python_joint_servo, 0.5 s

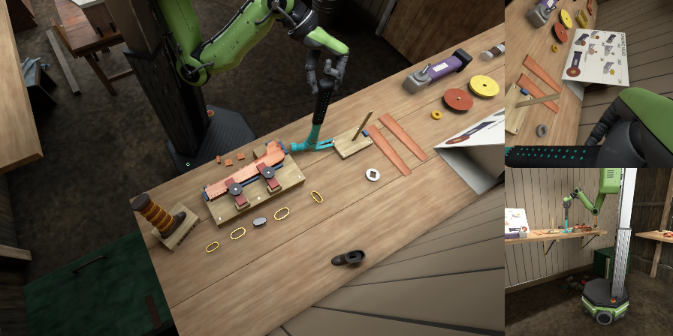R joints 12 11 128 -93 -32, 508 -251 1118, 22 -50 -84, 92 40 1, 19, tips 15 22 124, 15 69 125, 6 44 64, -10 41 57. Torso joints 868. Base. Camera 466 -736 1623, -12 41 -90, 96 27 -1
arm.servo_j([0.215, 0.199, 2.238, -1.630, -0.563])
arm.gripper.move(0.019)
arm.move_thumb(0.015, 0.022, 0.124)
arm.move_index(0.015, 0.069, 0.125)
arm.move_middle(0.006, 0.044, 0.064)
arm.move_ring(-0.010, 0.041, 0.057)
torso.move(0.868)
base.move(0.000, 0.000, 0.000)

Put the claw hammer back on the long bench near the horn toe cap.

arm.servo_j([0.247, 0.196, 2.248, -1.674, -0.569])
arm.gripper.move(0.004)
arm.move_thumb(0.015, 0.038, 0.120)
arm.move_index(0.017, 0.053, 0.120)
arm.move_middle(0.006, 0.045, 0.063)
arm.move_ring(-0.010, 0.044, 0.055)
